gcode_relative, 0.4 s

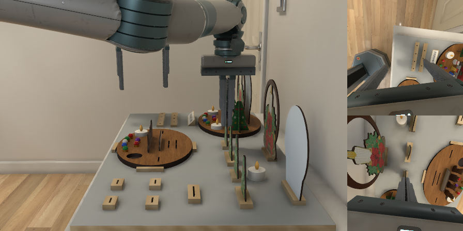R 750 -212 85, 0 0 -100, -91 42 0, 3. L 649 122 136, 0 0 -100, 98 -17 0, 128. Camera 247 -1041 343, 39 89 -24, 92 -40 -2

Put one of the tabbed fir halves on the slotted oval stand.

T1 G91 G1 X-12.8 Y18.3 Z30.5 A0.0 B0.0 C0.0 S0.2
